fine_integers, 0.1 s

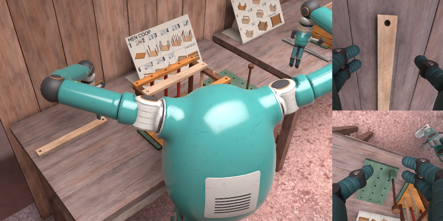R 327 -436 325, 0 1 -100, -79 62 0, 41, tips 0 -30 145, 12 28 147, -12 29 146. L 420 450 94, 0 0 -100, -86 -50 0, 79, tips 0 49 145, 12 -48 147, -12 -47 147. Base. Camera -871 312 1179, 75 -12 -65, -16 -99 -1
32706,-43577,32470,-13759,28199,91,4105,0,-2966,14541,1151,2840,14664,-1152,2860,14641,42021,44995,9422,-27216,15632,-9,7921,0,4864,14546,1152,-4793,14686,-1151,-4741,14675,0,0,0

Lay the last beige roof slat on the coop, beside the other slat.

32706,-43541,32495,-13761,28199,89,4141,0,-2950,14535,1152,2898,14653,-1152,2916,14637,40607,47387,8222,-27229,15621,-4,7123,0,4441,14545,1151,-4440,14687,-1151,-4306,14675,3,-25,3
